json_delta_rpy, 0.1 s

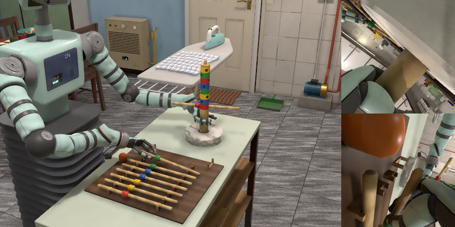R 466 23 870, 85 -1 -53, 1 100 0, 6, tips 13 29 105, 18 46 106, 3 49 106. L 599 325 919, 99 -10 -1, 10 99 0, 36, tips 12 -15 105, 18 -63 105, 3 -63 105. Base. Camera 1142 -1078 1657, -42 80 -42, 89 46 -2

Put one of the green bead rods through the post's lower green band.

{"right": {"position": {"x": -0.1, "y": 0.3, "z": 13.7}, "rotation": {"roll": 0.2, "pitch": -3.1, "yaw": 0.3}, "grip": 0.00}, "left": {"position": {"x": -0.2, "y": 2.4, "z": 0.2}, "rotation": {"roll": 0.0, "pitch": 0.2, "yaw": 3.9}}}
